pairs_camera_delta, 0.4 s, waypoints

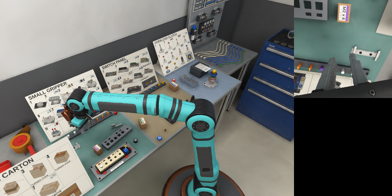R -334 170 1045, -9 72 69, -40 61 -69, 26. Base. Camera 975, 0 -74 -67

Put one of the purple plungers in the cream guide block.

position x=-63 y=-25 z=+91 rotation rx=+1.5 ry=-12.7 rz=-6.0 | base forward=+0 left=+0 turn_left=+0.0
